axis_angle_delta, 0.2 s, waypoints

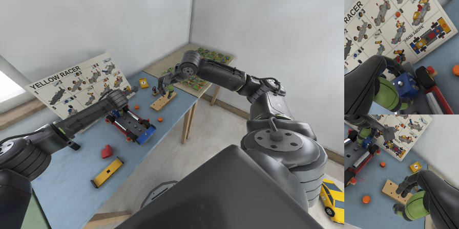R 481 -251 184, 1 1 -100, 95 31 1, 21, tips 15 29 125, 24 65 125, 7 65 125, -9 40 66, -21 39 60. L 609 0 84, 14 6 -99, -93 -35 -15, 52, tips 15 -13 124, 24 -80 126, 6 -81 125, -10 -40 66, -22 -40 59. Base. Camera 87 -42 583, 53 -33 -78, -53 -85 0

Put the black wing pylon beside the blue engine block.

right position: 0.0 0.0 0.0; rotation: -1.00 0.03 -0.04 0.1; gripper: 2.2; thumb: 0.0 0.0 -0.1; index: 0.0 0.1 0.0; middle: 0.0 0.0 0.0; ring: 0.0 0.0 0.0; little: -0.1 0.0 -0.1
left position: -0.5 3.5 4.0; rotation: 0.01 0.10 -0.99 10.9; gripper: 5.0; thumb: 0.0 -0.2 0.0; index: -0.1 0.1 0.0; middle: 0.0 0.1 0.0; ring: 0.0 0.0 0.0; little: 0.0 0.0 0.0
base: 0.0 0.1 -0.1
